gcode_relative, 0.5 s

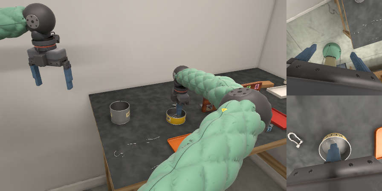R 1009 -328 42, 0 0 -100, -89 -45 0, 0. L 636 79 329, 0 0 -100, 0 -100 0, 110. Camera 83 -378 631, 85 22 -47, 25 -97 -1

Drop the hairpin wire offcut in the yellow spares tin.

T1 G91 G1 X0.6 Y0.2 Z-0.7 A0.1 B0.1 C0.0 S1.0
T2 G91 G1 X0.3 Y-0.1 Z-0.2
